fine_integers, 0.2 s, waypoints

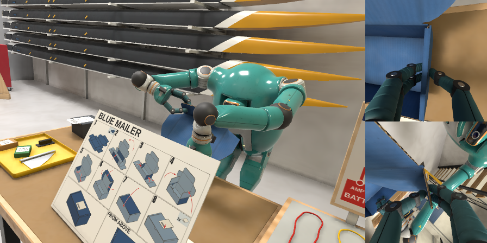R 455 -72 220, -35 85 -40, -70 4 71, 3, tips 0 -8 144, 12 11 147, -12 15 148. L 628 120 57, -17 -15 -97, 5 99 -16, 4, tips 0 12 144, 12 -9 146, -12 -9 146. Base. Camera 1250 510 465, -77 -57 -29, -62 78 10
45477,-7190,22021,-12769,21450,16257,341,0,-767,14375,1151,1101,14656,-1152,1467,14808,62800,12009,5720,-976,-29660,2381,389,0,1211,14435,1151,-899,14590,-1152,-877,14611,0,0,0

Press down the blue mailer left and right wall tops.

47859,-7316,24173,-13410,20819,15003,2018,0,-2067,14475,1152,2201,14656,-1151,2567,14708,62791,11978,5686,-981,-29641,2388,0,0,-660,13471,1151,516,13904,-1151,532,13926,-2,-1,1
